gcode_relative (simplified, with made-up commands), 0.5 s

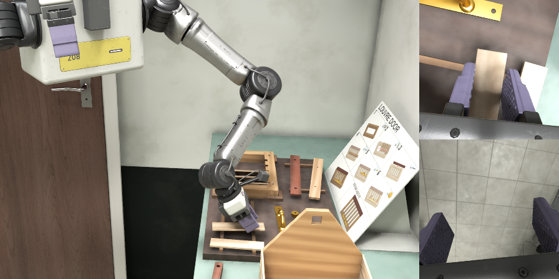R 503 -251 631, 13 6 -99, 93 -36 10, 94. L 471 243 71, 34 45 -83, 80 -60 0, 33. Base. Camera 1348 -591 840, -72 56 -40, 61 79 2

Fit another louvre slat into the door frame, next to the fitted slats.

T2 G91 G1 X-54.6 Y55.4 Z35.1 A-6.2 B-7.5 C-0.3 S1.5
